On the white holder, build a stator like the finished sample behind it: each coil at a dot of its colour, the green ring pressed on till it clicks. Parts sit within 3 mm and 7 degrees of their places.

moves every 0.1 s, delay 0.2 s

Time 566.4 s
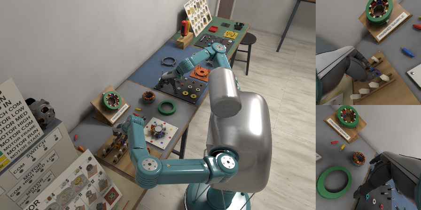C545 R518737521500600500414500550072t516488623i515606624m506543574e594697558 L455755437500600500589500455010t515471624i515436626m507457574e495696356

L500500500t500496500
Lt500496499i500504499
Lt501492497i502509497m500500498
Lt501488496i502512496m500500497
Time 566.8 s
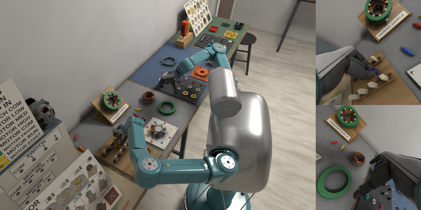C545 R518736521500600500414500550072t516488623i515606624m506543574e594697558 L455756438500600500589500455004t515468625i516441626m507457574e495696356

L500499500t501489496m500500497
L500491500t501488497i502512496m500500497
L501480501500501500500m500500497
L505471504500503500500m500500497
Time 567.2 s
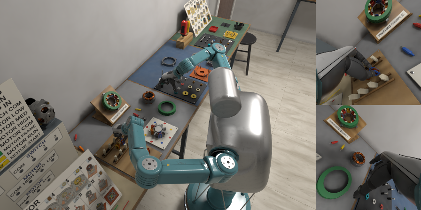C545 R518736521500600500414500550072t516488623i515606624m506543574e594697558 L455755438500600500589500455002t515467624i516442625m507456571e495696356

L511468508500506500500
L525477519500514500500m500500497
L539489530500521499500e501491509
L549498537500526499500
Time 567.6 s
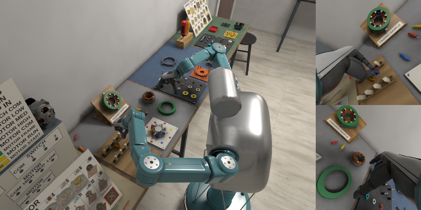C545 R518736521500600500414500550072t516488623i515606624m506543574e594697558 L458744440499600500586500449002t515466624i517442626m507456568e496691356

L553499540500528500500m500500497
L555500541500529500500
L554501541500529500500e499501528
L547503536500525499500t502489496i501512496m500499499
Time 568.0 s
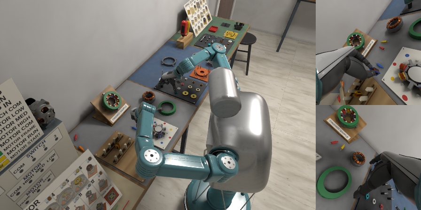C545 R518736521500600500414500550072t516488623i515606624m506543574e594697558 L479742456500600500561500420002t515466624i517442626m507456565e495689362

L538507529501521499500
L525517519501514499500
L513526510500507500500
L505525504
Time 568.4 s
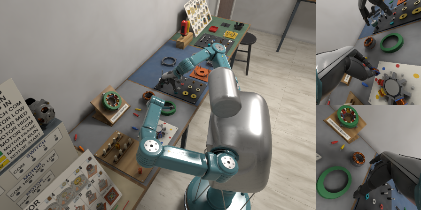C545 R518736521500600500414500550072t516488623i515606624m506543574e594697558 L498745470500600500529500404003t515466624i516442626m507455563e495691374

L502518501
hold
L500503499
hold
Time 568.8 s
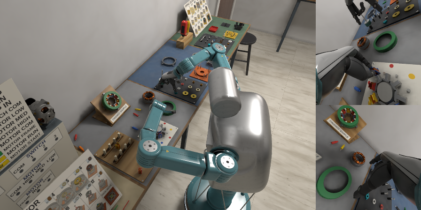C545 R518736521500600500414500550072t516488623i515606624m506543574e594697558 L500754472500600500526500403003t516467624i516442626m507455563e494697377

hold
hold
L499503498501493500500e501495500
L498505495501486500500
L498503495501483500500
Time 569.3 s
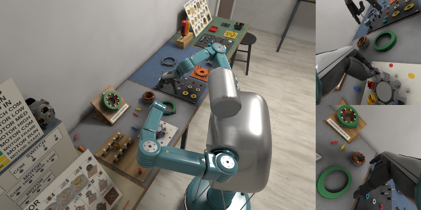C545 R518736521500600500414500550072t516488623i515606624m506543574e594697558 L500754472500600500526500403003t516467624i516442626m507455563e494697377

L499501496500484500500
L502500498499490500500
L504500499499498500500
L503500499500506500500
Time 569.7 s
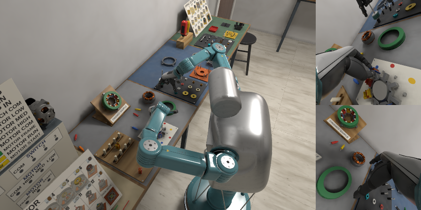C545 R518736521500600500414500550072t516488623i515606624m506543574e594697558 L499755470500600501547501412003t516467624i516442626m507455563e495695377

L501500497500513500500
L501500495499516500500
L502500494499515499500
L502500494499510499500
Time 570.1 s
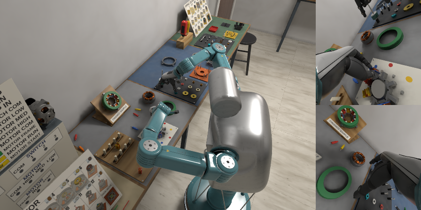C545 R518736521500600500414500550072t516488623i515606624m506543574e594697558 L501755469500600500541500409003t516467624i516442626m507455563e494696376

L501500494t500491498i501509497
L501500496499501500500t500497499i500503499
L501500498499500500500t500501500i500499500
L500500499t500501500i500499500
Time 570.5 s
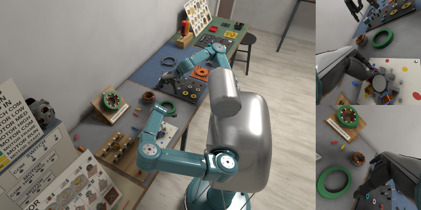C545 R518736521500600500414500550072t516488623i515606624m506543574e594697558 L501755467501600499527499404003t516467624i516442626m507455563e494697372

L500500499t500502500i500498500
Lt500502500i500498500
Lt500505500i499493500m500500502
Li499493500m500501505
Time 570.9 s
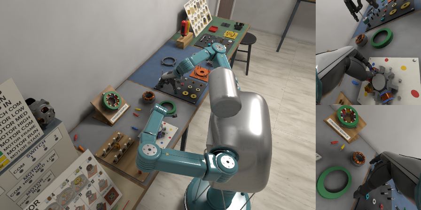C545 R518736521500600500414500550072t516488623i515606624m506543574e594697558 L502755466500600498527498404006t515469624i516440626m507455563e494696372

Lt500503500m500501504
Li500498500m499501507
L500499500
L499491499m500500505
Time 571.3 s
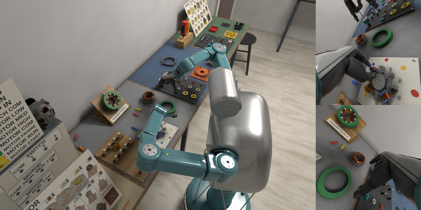C545 R518736521500600500414500550072t516488623i515606624m506543574e594697558 L502755466501600498527498404013t515473624i515433626m507456567e494696372

L496483497500501500500m500500502
L485480490500505500500m500500502
L472483481500509500500m500500502e500498476
L458490471500514500500e499508470
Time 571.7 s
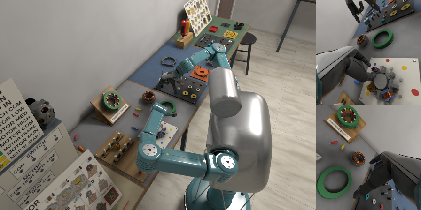C545 R518736521500600500414500550072t516488623i515606624m506543574e594697558 L501752465500600498526498404014t515473624i515433626m506457572e494695371

L449496464501517500500e499518468
L444500461501519500500e500522474
L443501460501519500500
L445501461500519500500
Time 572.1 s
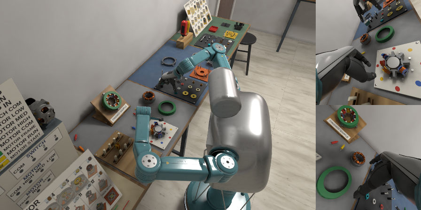C545 R518737521500600500414500550072t516488623i515606624m506543574e594697558 L484747454500600499508499400014t515473624i515433626m507457574e494698359

L448501464500518500500
L455500470500515501500
L465500476500512501500
L477500484500508501500
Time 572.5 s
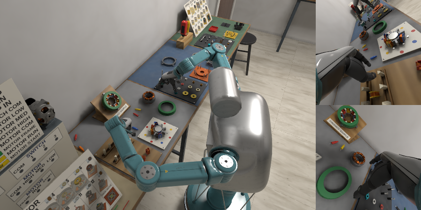C545 R518736521500600500414500550072t516488623i515606624m506543574e594697558 L461747437501600500481500402014t515473624i515433626m507457574e494706357

L486500491499505501500
L493500496
hold
hold
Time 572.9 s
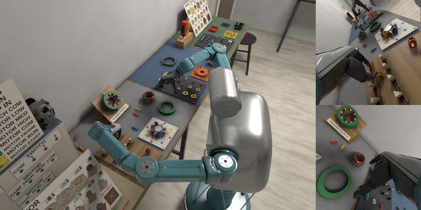C545 R518736521500600500414500550072t516488623i515606624m506543574e594697558 L450747430501600501469501405014t515473624i515433626m507457574e493707363

hold
hold
L500505500500501500500
L500511500500502500500
L500516500
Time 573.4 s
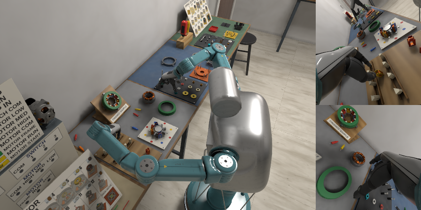C545 R518736521500600500414500550072t516488623i515606624m506543574e594697558 L449747430500600500468500405014t515473624i515433626m507457574e493707364

L499518500t500497500i500505499
L499515500t500495500i500507500
L500510500e500502498
L501505500t500496500i501505500
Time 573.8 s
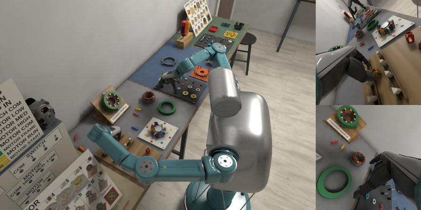C545 R518736521500600500414500550072t516488623i515606624m506543574e594697558 L449753429500600500467500406013t515473624i515434626m507457574e493710365

Lt500496500i501506500
L500500500t500496500
Lt500499499i500503499
Lt500495498i501506497m500500499
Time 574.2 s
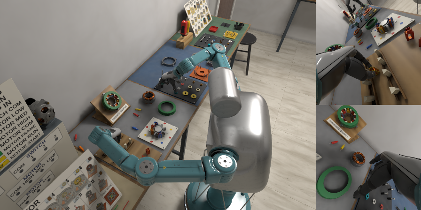C545 R518736521500600500414500550072t516488623i515606624m506543574e594697558 L449756429500600500467500406005t515468624i516440626m507457574e493710364

Lt501490497i502510496m500500497
L500498500t501488496i502511496
L500490500m500500497
L501480501500501500500m500500497
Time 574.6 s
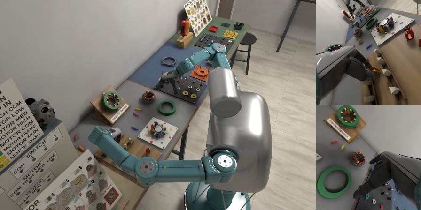C545 R518736521500600500414500550072t516488623i515606624m506543574e594697558 L449756429500600500467500406003t515468624i516443625m507457573e493710364

L506471503500503500500t501489497m500500497
L515468507500506500500m500500497
L532477515500513500500
L548490522500519500500m500500497e500495498
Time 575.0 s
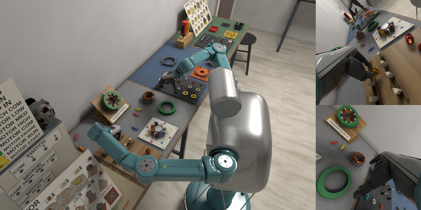C545 R518736521500600500414500550072t516488623i515606624m506543574e594697558 L450748430500600500465500406002t515467624i516442625m507457569e493707365

L559498526500524500500e500498502
L565500528500526500500e500501509
L567500530500527499500m500500497e500502518
L567500530500527499500e500502525
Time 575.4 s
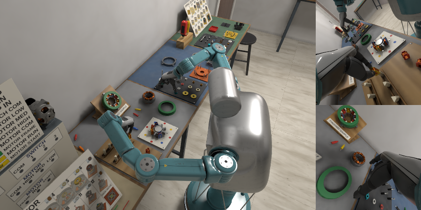C545 R518736521500600500414500550072t516488623i515606624m506543574e594697558 L468742438499600500443499418002t515467624i516442625m507456566e493704364

L566501530500526499500e502501530
L564501529500525499500m500499499e504501535
L558502526500523499500e505502536
L548506522500520499500e506504533
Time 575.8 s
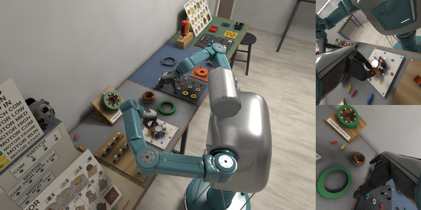C545 R518736521500600500414500550072t516488623i515606624m506543574e594697558 L497742451499600500416499446002t515467624i516442625m507456564e493705374

L532517514500513500500
L518526508501507500500
L507525503
L502518501
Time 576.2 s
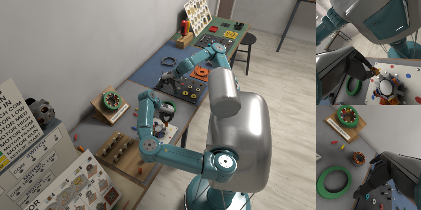C545 R518736521500600500414500550072t516488623i515606624m506543574e594697558 L517746460499600499404499472003t515467624i516442625m507455563e495706387

L500509500
hold
hold
hold
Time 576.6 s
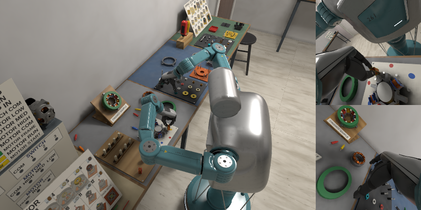C545 R518736521500600500414500550072t516488623i515606624m506543574e594697558 L519754461500600500403500475003t515467624i516442625m507455563e496711388

L500500500
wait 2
L498503501499491501500
L496505502499481502500e497496486
L495503501500479502500e496495484
L496501500500483501500t502489497e497495486
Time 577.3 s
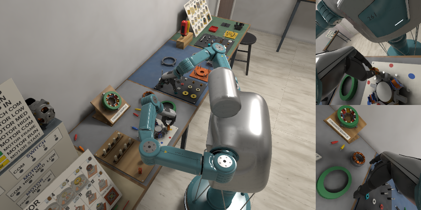C545 R518736521500600500414500550072t516488623i515606624m506543574e594697558 L519754461499600500405499470003t515467624i516442625m507455563e495712387

L498500499500490500500
L499500498500498500500
L499500497500506500500
L497500498500513501500
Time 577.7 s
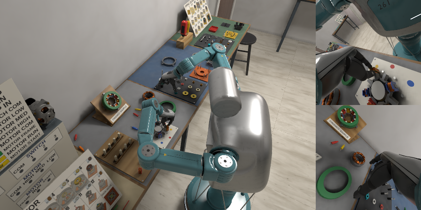C545 R518736521500600500414500550072t516488623i515606624m506543574e594697558 L517755461498600499415497448003t516467624i516442625m507455563e494710381

L495500498499516501500
L494499498499516501500
L494499498499510501500
L495500499t501492498i501508498
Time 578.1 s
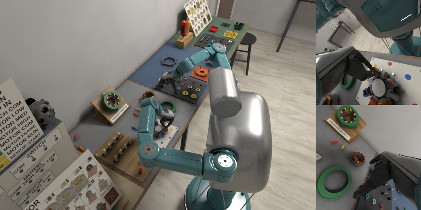C545 R518736521500600500414500550072t516488623i515606624m506543574e594697558 L516755460497600499408496461003t516467624i516442625m507455563e495710384

L496500499500500501500t500497499i500503499
Lt500501500i500499500
L499500500
Lt500502500i500498500
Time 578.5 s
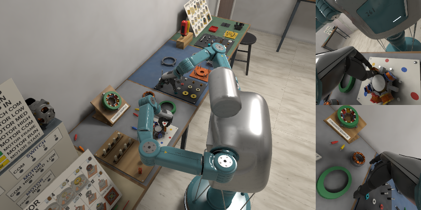C545 R518736521500600500414500550072t516488623i515606624m506543574e594697558 L514755460495600499405495469003t516467624i516442626m507455563e495710386

Lt500502500i500498500
Lt500506500i499493500m500500502
Lt500505500m500501505
Lt499503500m500501504
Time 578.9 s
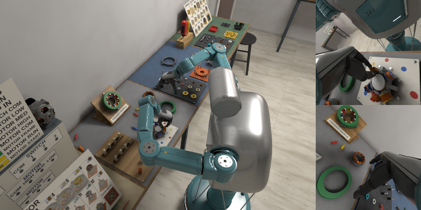C545 R518736521500600500414500550072t516488623i515606624m506543574e594697558 L513755459495600499405495469007t516469624i516440626m507455563e495710386

L500498500m500501507
L499490498500501500500
L497481493m499500505
L489480478500504500500e496488483
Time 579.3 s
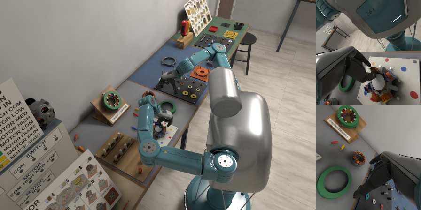C545 R518736521500600500414500550072t516488623i515606624m506543574e594697558 L513755460495600499405495469014t515474624i515433626m507457568e495710386

L482485462500507499500m500500502e494492470
L474492446500509499500e494499458
L469497436500511498500e496503452
L468500432500512498500e499504453
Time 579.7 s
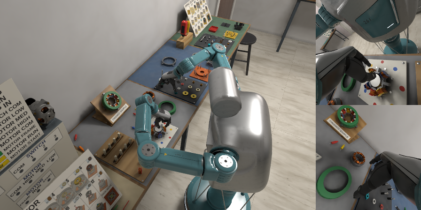C545 R518736521500600500414500550072t516488623i515606624m506543574e594697558 L509748451495600499403495475014t515474624i515433626m506457573e494707379

L468501431499512498500e503503454
L468501432499512498500e505499459
L469501434499512498500e507490462
L472500442499511499500e507482471
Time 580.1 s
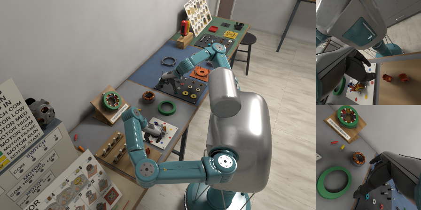C545 R518736521500600500414500550072t516488623i515606624m506543574e594697558 L496747423498600501400498491014t515474624i515433626m507457574e493708358

L477500453499508499500e508478478
L485500468499506500500e506482487
L491500480499504500500e504487493
L495500491
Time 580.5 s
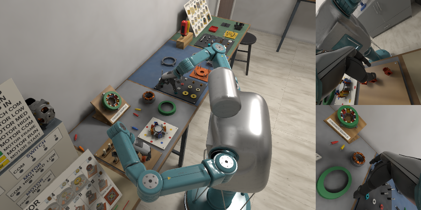C545 R518736521500600500414500550072t516488623i515606624m506543574e594697558 L484747398500600501400500506014t515474624i515433626m507457574e496702345

hold
hold
hold
hold
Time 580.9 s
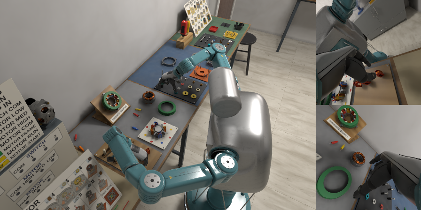C545 R518736521500600500414500550072t516488623i515606624m506543574e594697558 L482747393500600500400500509014t515474624i515433626m507457574e497699343

L500506500
L499511499
L499516499
L500518499t500497500i500504500
L500515500t500495500i500506500
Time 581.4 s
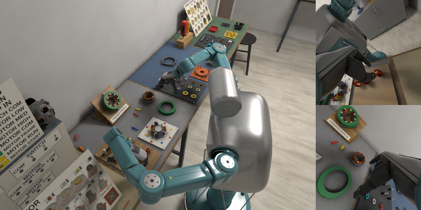C545 R518736521500600500414500550072t516488623i515606624m506543574e594697558 L482749393500600500400500509014t515474624i515433626m507457574e497700343

L500510500i500506500
L500505500t500496500i500506500
Lt500496500i500506500
Lt500496500i501505500
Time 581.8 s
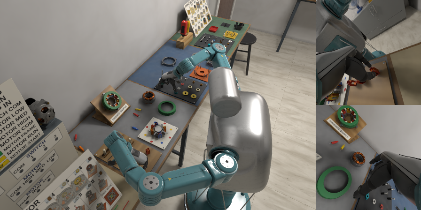C545 R518736521500600500414500550072t516488623i515606624m506543574e594697558 L482756393500600500400500509007t515470624i515438626m507457574e497703343

Lt501500500i500503499
Lt501496499i501507498
Lt501491497i502511496m500500497
L500498500t501487496i502512496
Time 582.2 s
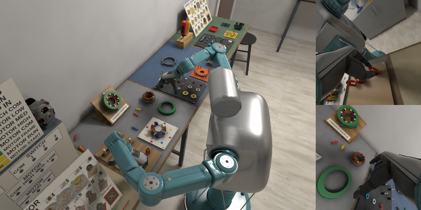C545 R518736521500600500414500550072t516488623i515606624m506543574e594697558 L482756393500600500400500509004t515468625i516441626m507457574e497703343

L500489500m500500497
L501479502t501487496i502512496m500500497e501487501
L505471508500502500500m500500497
L511469517499504500500m500500497
